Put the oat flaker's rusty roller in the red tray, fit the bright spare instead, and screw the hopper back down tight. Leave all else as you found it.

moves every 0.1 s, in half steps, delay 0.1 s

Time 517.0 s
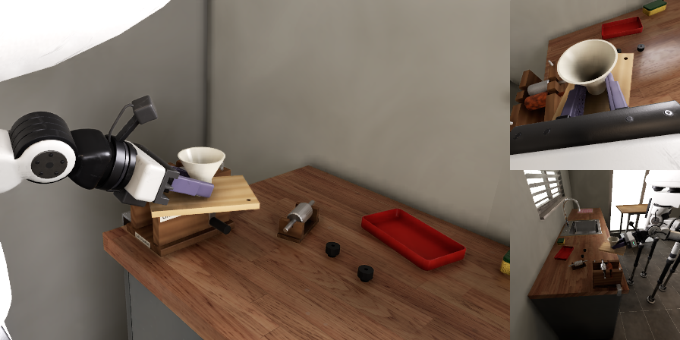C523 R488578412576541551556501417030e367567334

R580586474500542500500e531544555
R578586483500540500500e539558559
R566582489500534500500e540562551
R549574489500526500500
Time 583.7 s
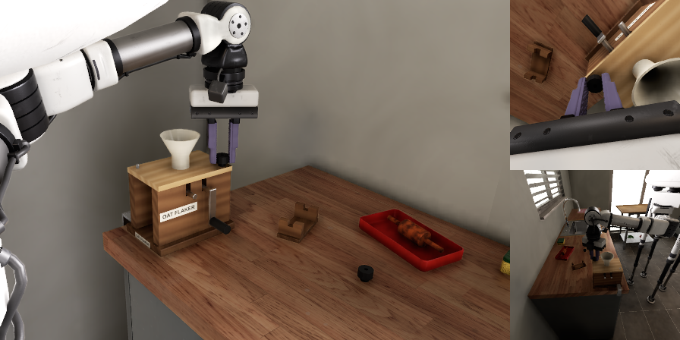C523 R490582451500600500402500482022e428542388

hold
hold
R500498500
R499480498
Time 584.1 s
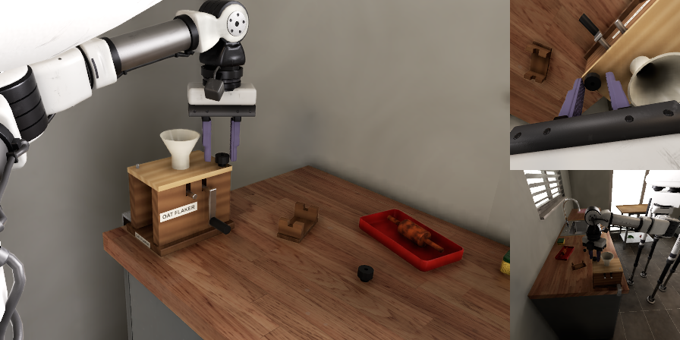C523 R490581452500600500401500484034e428541388

R507462494500496500500
R535462477500472500500
R567478459500448500500
R588500446500432500500
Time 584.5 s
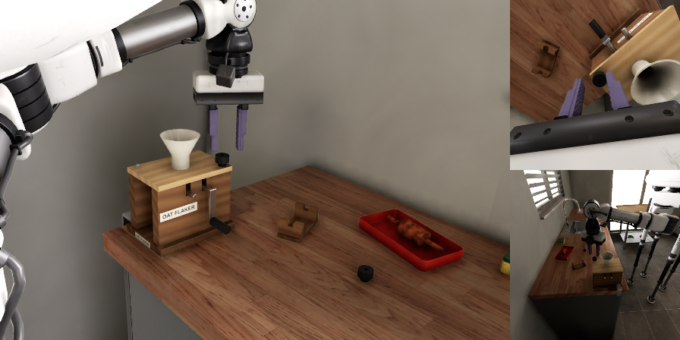C523 R494575448500600500404500472034e430538387

R597518440500424500500
R598534437500420500500
R599542439498420501500
R597548442498420501500
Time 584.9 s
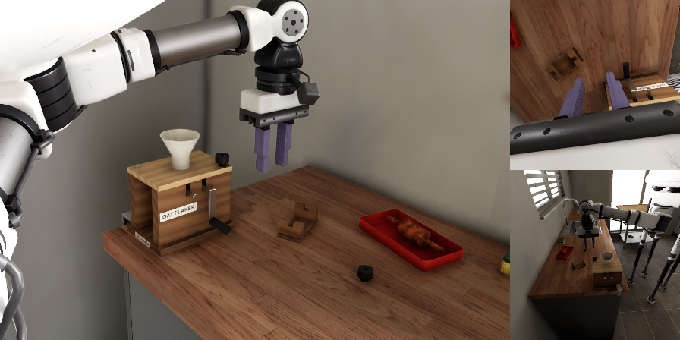C523 R514579436500600500433500426034e437538389

R595552442500418500500e551520510
R592556443500418500500
R590558444500420500500
R584556448500424500500
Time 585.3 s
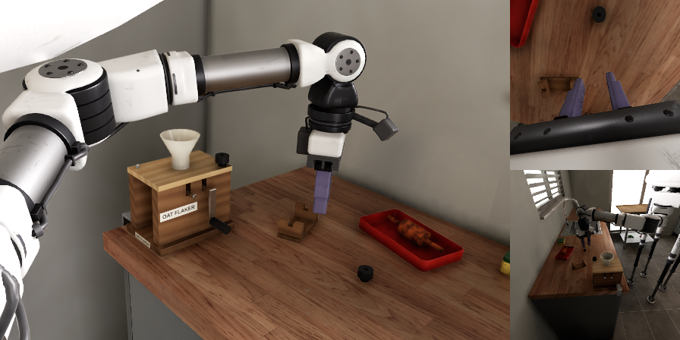C523 R534591423500600500484500401034e448541391

R577550452500430500500
R560538463500446500500
R539526476500464500500
R517514489500482500500
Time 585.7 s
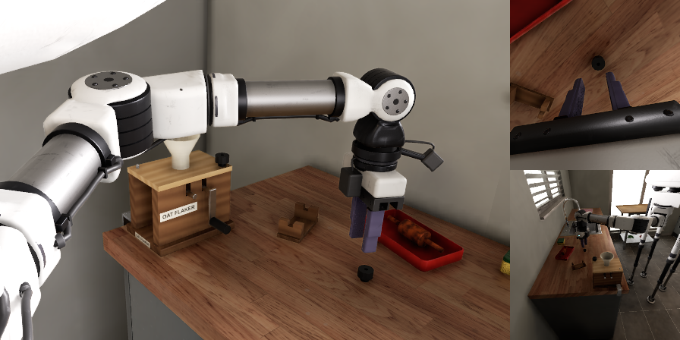C523 R548600414500600500528500404034e459544391

R505504496
hold
hold
R500514500
R502530501
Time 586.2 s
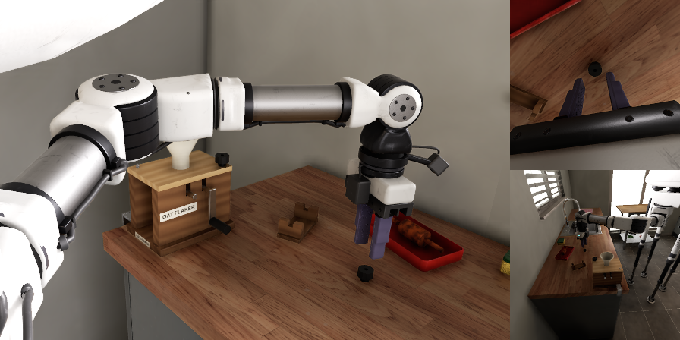C523 R549601413500600500533500406034e461545391

R502542501
R502542499
R500538500
R500528500
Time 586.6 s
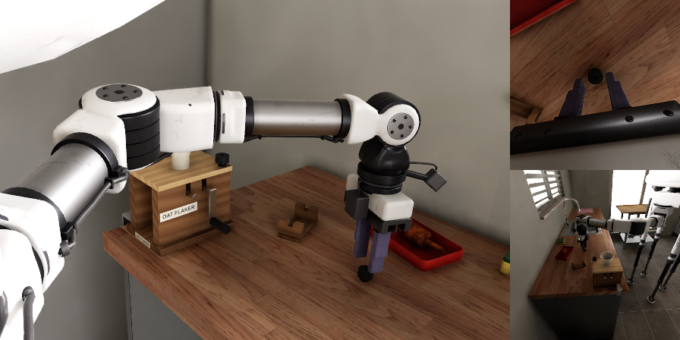C523 R550609413500600500533500406034e462548391

R500516500
hold
hold
R500500500500500500466
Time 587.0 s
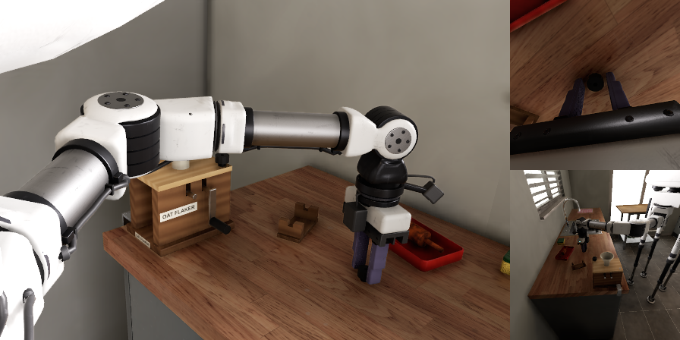C523 R550613413500600500533500406034e462550391

hold
hold
hold
hold
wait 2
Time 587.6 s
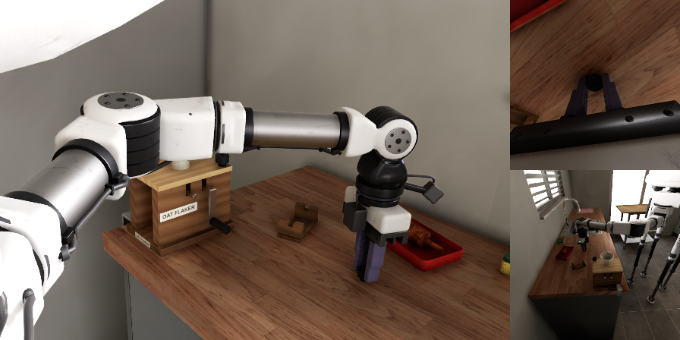C523 R550613413500600500533500406022e462550391

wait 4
R500502500
hold
hold
R498482501500498500500
R492460502500494500500
R466442504500472500500
R437440506500448500500
R412444512500428500500
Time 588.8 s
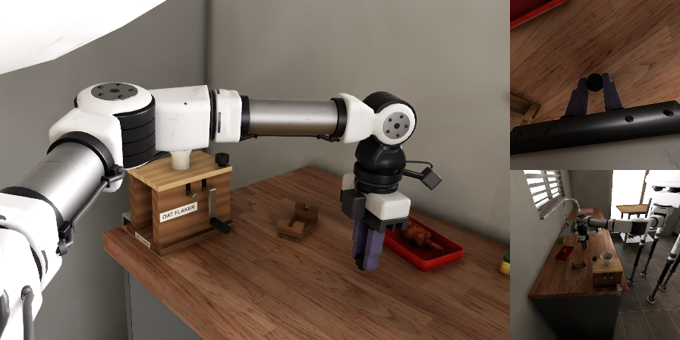C523 R547606414500600500541500409022e459546391

R402448513500418500500
R395450513500414500500
R395450513499412502500
R395450513499412502500
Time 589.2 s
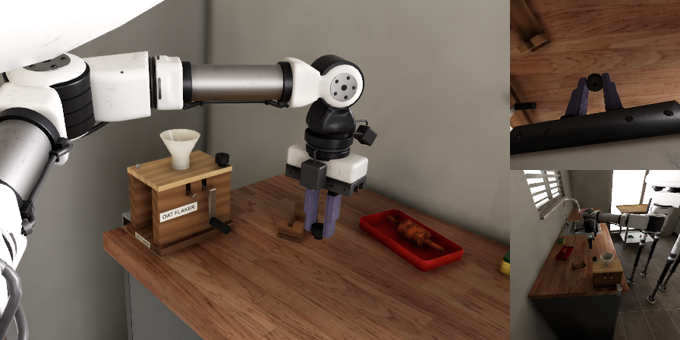C523 R527595416501600501583500444022e440538389

R397450512498412501500
R397450512500414500500
R397448512500414500500e425470460
R397448512499412502500e427494465
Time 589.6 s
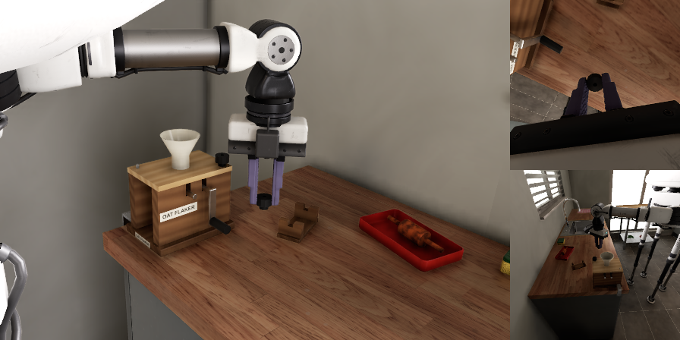C523 R506584419501600500600499505022e422529382

R397448512499412502500e432490462
R398446514499414502500
R400444513500412500500e448466451
R399450520500406500500e451490461
